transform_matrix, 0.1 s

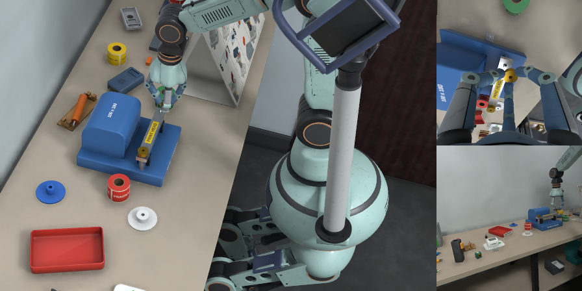R 357 -2 132, 0 0 -100, -96 27 0, 21, tips 0 -17 145, 19 9 146, -15 8 145. Camera 182 1252 1354, 1 -68 -73, -98 -16 13
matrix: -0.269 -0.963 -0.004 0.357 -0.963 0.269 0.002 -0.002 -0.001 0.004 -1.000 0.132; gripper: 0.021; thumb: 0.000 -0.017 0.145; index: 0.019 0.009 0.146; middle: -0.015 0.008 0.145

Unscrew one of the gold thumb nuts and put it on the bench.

matrix: -0.579 -0.816 -0.002 0.329 -0.816 0.579 -0.006 0.008 0.006 -0.001 -1.000 0.137; gripper: 0.006; thumb: 0.000 -0.010 0.143; index: 0.007 0.003 0.141; middle: -0.006 0.004 0.141
